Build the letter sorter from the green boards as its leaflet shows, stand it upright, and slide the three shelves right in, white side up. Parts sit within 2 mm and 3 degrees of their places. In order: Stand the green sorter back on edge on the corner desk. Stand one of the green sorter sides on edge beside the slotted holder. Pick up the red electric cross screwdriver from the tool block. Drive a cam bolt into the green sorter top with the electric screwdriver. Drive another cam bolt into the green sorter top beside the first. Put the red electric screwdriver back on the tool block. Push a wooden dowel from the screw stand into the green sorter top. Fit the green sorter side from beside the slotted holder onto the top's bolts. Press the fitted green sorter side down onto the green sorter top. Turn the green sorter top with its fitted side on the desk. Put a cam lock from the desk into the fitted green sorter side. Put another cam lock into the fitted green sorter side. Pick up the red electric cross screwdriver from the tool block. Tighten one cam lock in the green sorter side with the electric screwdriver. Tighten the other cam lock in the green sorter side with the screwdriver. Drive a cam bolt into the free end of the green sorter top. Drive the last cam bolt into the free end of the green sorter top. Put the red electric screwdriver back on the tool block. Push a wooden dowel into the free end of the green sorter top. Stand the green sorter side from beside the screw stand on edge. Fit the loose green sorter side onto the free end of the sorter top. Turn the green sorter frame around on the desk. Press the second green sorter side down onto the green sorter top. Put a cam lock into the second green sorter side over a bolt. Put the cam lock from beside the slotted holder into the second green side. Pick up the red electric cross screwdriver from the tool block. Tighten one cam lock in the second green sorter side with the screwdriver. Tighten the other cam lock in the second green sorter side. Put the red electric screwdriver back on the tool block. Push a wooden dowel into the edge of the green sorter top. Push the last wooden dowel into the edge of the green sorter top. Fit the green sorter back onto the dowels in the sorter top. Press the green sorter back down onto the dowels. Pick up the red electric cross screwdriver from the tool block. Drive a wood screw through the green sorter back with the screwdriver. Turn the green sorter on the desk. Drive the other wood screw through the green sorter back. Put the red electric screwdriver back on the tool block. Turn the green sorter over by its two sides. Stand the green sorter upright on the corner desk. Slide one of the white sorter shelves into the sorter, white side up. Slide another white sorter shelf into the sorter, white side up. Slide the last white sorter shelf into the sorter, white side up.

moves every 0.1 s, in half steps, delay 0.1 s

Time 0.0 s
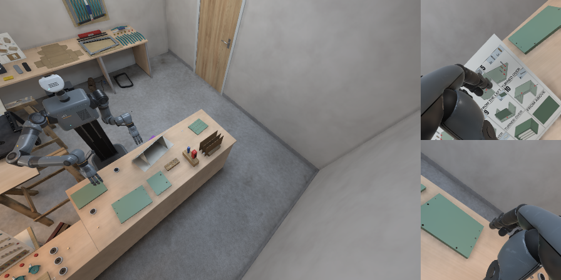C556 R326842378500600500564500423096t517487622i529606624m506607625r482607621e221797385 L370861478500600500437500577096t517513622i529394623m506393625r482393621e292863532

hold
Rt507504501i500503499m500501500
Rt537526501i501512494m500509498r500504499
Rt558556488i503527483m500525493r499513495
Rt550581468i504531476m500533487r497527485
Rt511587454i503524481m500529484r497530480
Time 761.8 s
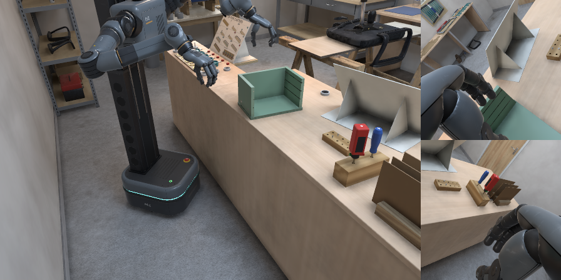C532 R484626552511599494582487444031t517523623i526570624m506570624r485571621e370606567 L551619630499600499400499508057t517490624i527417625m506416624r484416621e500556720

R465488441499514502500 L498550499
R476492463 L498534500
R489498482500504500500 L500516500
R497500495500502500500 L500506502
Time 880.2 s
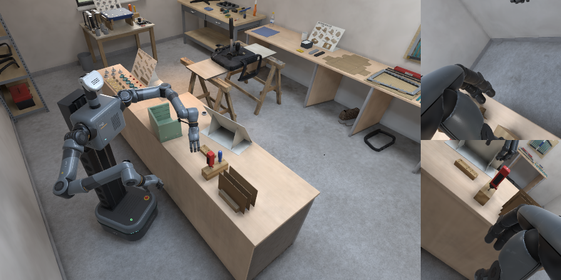C542 R422803479503600500572497569040t517518623i526575625m506575625r485575621e318773454 L466796561501600499495501600067t517495623i527412625m506412624r484412621e417748660

R516578544498464500500 L388524513500552502500
R516578544500464502500 L412558511500538502500
R518578544500464502500 L440592505500520504500
R518576544498464502500 L470614502500508504500
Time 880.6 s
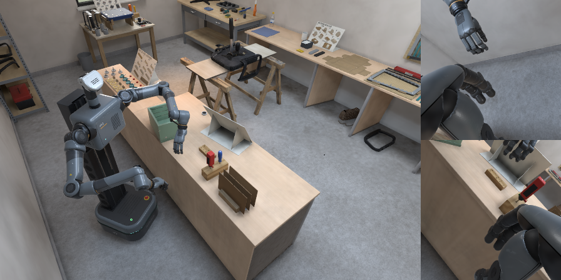C542 R426821489502600500550499586040t517518623i526575625m506575625r485575621e327780459 L447807564500600499522501597067t517495623i527412625m506412624r484412621e414750665

R518576542498466502500 L492620500
R514564536500470502500 L500614502e500544486
R510552530500476502500 L498602500e502538482
R506536522500482500500 L498574500
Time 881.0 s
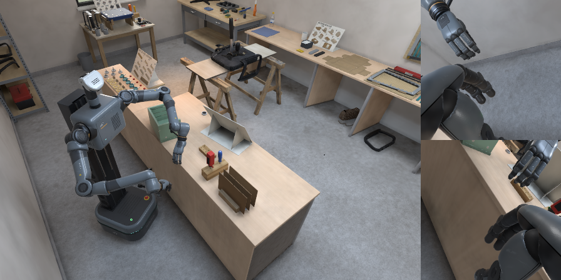C542 R429835497500600500529500596040t517518623i526575625m506575625r485575621e337784465 L446832563499600499524501597067t517495623i527412625m506412624r484412621e414761662

R504524516500488500500 L498550500
R502512508 L498524500500500498500
hold
hold
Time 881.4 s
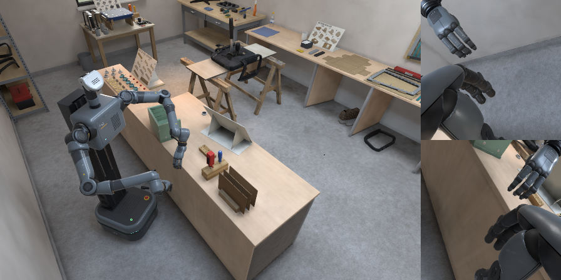C542 R430839499500600500524500597040t517518623i526575625m506575625r485575621e339785466 L446839563500600499524501597067t517495623i527412625m506412624r484412621e413764661

hold
hold
hold
L504500500
hold
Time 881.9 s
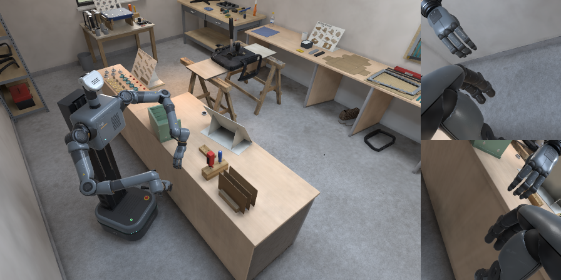C542 R430839499500600500524500597040t517518623i526575625m506575625r485575621e339785466 L446839563500600499523501597067t517495623i527412625m506412624r484412621e413764661

hold
hold
R500496500 L498496500
R500488500e502486498 L498488500e500488500
R500476500e502472500 L500476500e500476500
